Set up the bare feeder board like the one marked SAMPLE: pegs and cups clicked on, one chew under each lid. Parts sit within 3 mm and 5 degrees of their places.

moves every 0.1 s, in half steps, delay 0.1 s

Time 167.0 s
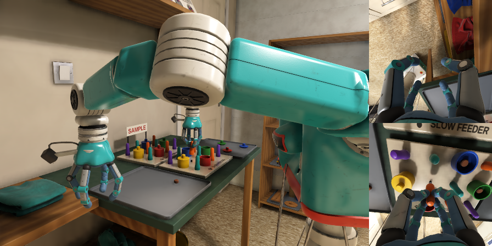C509 R508569509501600500593499537009t500489621i511500623m500511622r489500623e568508548 L451564377500600499400500506060t500537623i537500623m500463623r463500623e503495329

R500522500502500499500
R500518500
R502514499
R502514499
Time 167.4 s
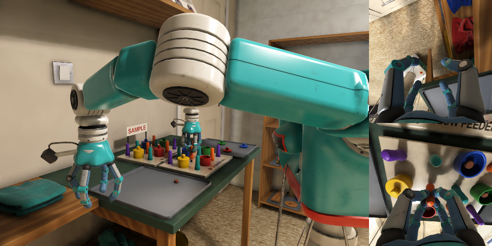C509 R508574509502600501593498537009t500489621i511500623m500511622r489500623e567510547 L451564377500600499400500506060t500537623i537500623m500463623r463500623e503495329

R502514499
R502516499
R503522500
R501526502
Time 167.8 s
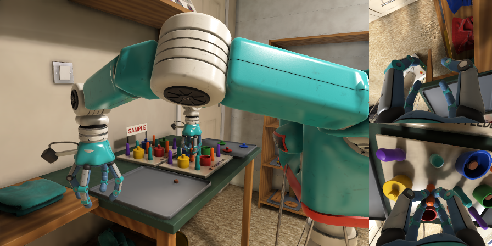C509 R508576508501600501593498537009t500489621i511500622m500510622r489500623e566511547 L451564377500600500400500506060t500537623i537500623m500463623r463500623e503495329

R501526502
R503520500
hold
hold
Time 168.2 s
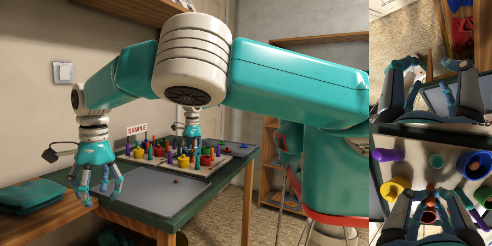C509 R508577509501600501593499537009t500489621i511500622m500511622r489500622e567512547 L451564377500600500400500506060t500537623i537500623m500463623r463500623e503495329

R502504499
R503492500
R503490500
hold
hold
